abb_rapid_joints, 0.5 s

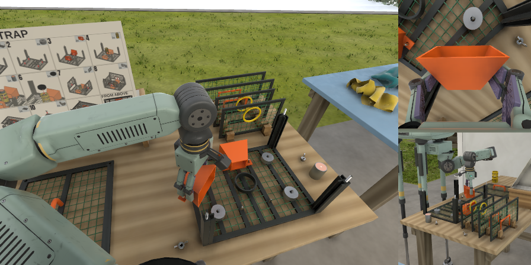R joints -44 101 73 138 70 93 47, 495 -139 96, 0 1 -100, -59 81 0, 84. Torso joints 616. Base. Head -24 44. Camera 231 -33 549, 66 -29 -69, -41 -91 0
MoveAbsJ [-43.8,100.6,72.9,138.5,70.4,93.5,47.4], vmax, fine, tool0;
g_MoveTo 83.9;
Set_torso [615.7];
Set_base [0.0,0.0,0.0];
Set_head [-24.0,43.9];

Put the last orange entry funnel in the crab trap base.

MoveAbsJ [-19.1,101.7,74.9,137.2,71.2,91.2,58.6], vmax, fine, tool0;
g_MoveTo 64.8;
Set_head [-24.2,43.9];
